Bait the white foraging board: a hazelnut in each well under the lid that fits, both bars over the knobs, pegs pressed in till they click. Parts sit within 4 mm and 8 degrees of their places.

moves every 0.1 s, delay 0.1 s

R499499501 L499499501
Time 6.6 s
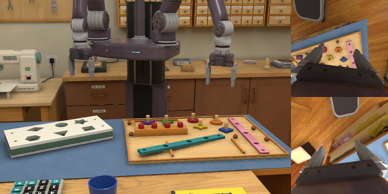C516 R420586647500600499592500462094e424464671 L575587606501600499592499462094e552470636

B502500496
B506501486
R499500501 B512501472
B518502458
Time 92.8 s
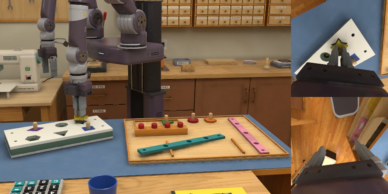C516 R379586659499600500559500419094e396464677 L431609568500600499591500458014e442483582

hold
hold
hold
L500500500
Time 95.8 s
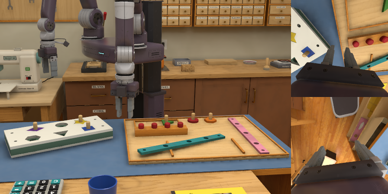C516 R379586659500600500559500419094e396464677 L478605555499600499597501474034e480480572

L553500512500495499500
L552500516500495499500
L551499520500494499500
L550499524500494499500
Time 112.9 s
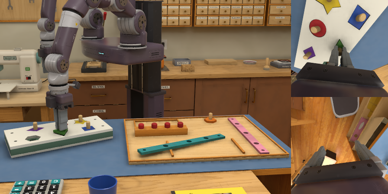C516 R379586659499600500559500419094e396464678 L419611539500600499574500432014e442496573

L500506501
hold
L501500501
hold
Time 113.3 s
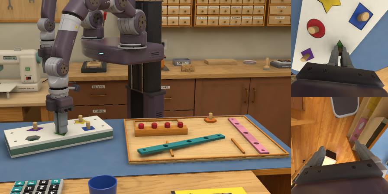C516 R379586659499600500559500419094e396464678 L419613538500600499574500432014e441499572

hold
L500499501500500500521
hold
hold
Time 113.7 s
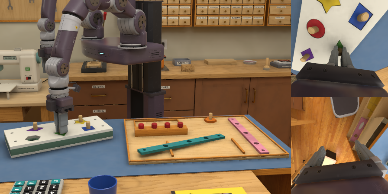C516 R379586659499600500559500419094e396464678 L419613538500600499574500432028e441499572

hold
L501497501
L502488501
L507480499500499500500
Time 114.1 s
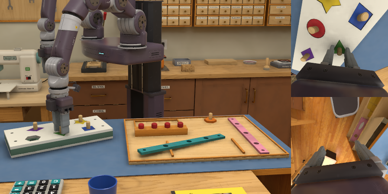C516 R379586659499600500559500419094e396464678 L420612539500600499574500432035e441498572

L522480493500497501500
L538486488500495501500
L549491486499494500500
L554495486499493500500
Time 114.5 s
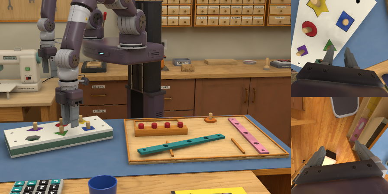C516 R379586659500600500559500419094e396464678 L431605534498600499577501437035e448492571

L555498488500493500500
L555499490500493499500
L556499493499493499500
L556499496499493500500
